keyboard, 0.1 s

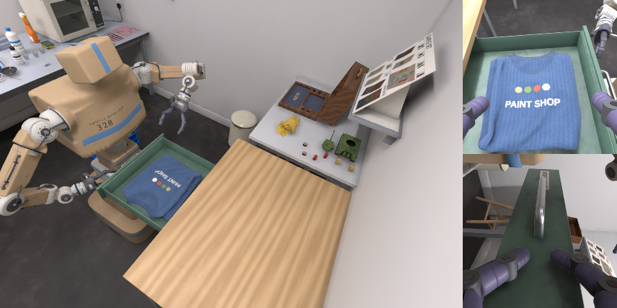R -516 1066 735, 79 4 61, 3 -100 2, 19, tips 0 -18 146, 0 18 147. L -222 805 854, -37 65 -67, -86 3 51, 100, tips 0 59 146, 0 -58 147. Base. Camera 1795, 8 75 66, 99 -10 0

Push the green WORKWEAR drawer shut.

L> d1 s1 x1
